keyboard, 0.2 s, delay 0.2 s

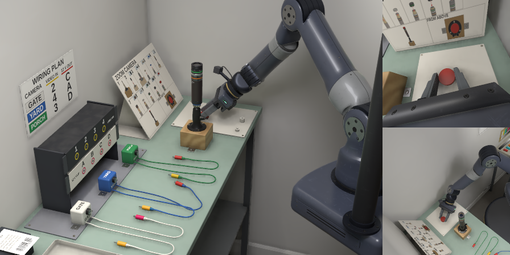R 41 895 1712, -72 69 10, 15 1 99, 39. Camera 912, 0 49 87, 100 0 0

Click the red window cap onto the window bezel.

> r34 s3 x5
